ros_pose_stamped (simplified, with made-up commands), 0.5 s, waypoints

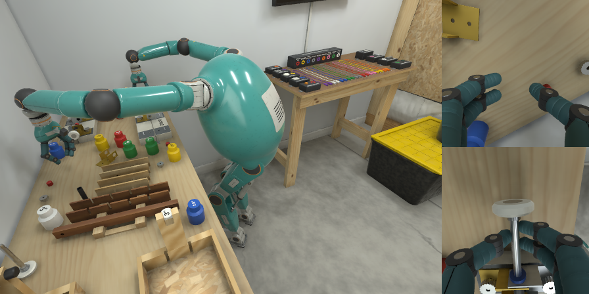R 616 -74 923, 2 -1 -100, -71 -70 -1, 5, tips 0 -12 145, 12 11 146, -12 11 146. L 479 562 953, 1 0 -100, -10 99 0, 34, tips 0 26 145, 12 -25 146, -12 -25 147. Base. Camera -387 948 1443, 36 -73 -57, -92 -40 -7
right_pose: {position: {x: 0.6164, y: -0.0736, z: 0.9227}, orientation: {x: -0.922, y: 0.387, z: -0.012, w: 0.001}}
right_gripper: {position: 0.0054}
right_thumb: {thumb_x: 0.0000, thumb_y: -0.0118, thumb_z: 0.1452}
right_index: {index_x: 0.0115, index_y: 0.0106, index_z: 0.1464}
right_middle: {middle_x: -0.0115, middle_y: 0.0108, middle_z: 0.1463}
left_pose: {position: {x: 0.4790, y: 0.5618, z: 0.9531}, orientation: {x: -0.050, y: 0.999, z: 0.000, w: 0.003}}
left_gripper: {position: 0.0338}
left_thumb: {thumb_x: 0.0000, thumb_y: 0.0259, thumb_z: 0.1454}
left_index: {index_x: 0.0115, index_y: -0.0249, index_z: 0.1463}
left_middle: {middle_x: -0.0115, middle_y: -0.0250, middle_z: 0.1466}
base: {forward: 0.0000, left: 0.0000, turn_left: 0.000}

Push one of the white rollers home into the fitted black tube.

right_pose: {position: {x: 0.6075, y: -0.0648, z: 0.9231}, orientation: {x: -0.922, y: 0.388, z: -0.011, w: 0.001}}
right_gripper: {position: 0.0000}
right_thumb: {thumb_x: 0.0000, thumb_y: 0.0048, thumb_z: 0.1373}
right_index: {index_x: 0.0115, index_y: -0.0016, index_z: 0.1411}
right_middle: {middle_x: -0.0115, middle_y: -0.0015, middle_z: 0.1412}
left_pose: {position: {x: 0.4790, y: 0.5619, z: 0.9530}, orientation: {x: -0.050, y: 0.999, z: 0.000, w: 0.003}}
left_gripper: {position: 0.0335}
left_thumb: {thumb_x: 0.0000, thumb_y: 0.0263, thumb_z: 0.1452}
left_index: {index_x: 0.0115, index_y: -0.0243, index_z: 0.1465}
left_middle: {middle_x: -0.0115, middle_y: -0.0252, middle_z: 0.1464}
base: {forward: -0.0001, left: 0.0000, turn_left: 0.000}
